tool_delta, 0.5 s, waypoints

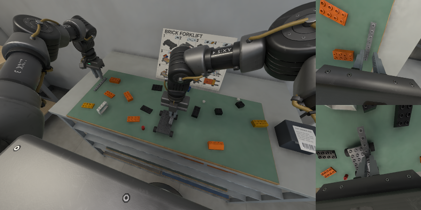R 72 502 342, 0 100 0, 95 0 -31, 9. L -364 512 630, 0 100 0, -94 0 34, 24. Base. Head 19 52. Camera 582, 0 78 62, 100 0 0

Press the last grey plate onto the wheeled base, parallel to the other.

R502501504500500499491 L499499516500500499500 B500500500
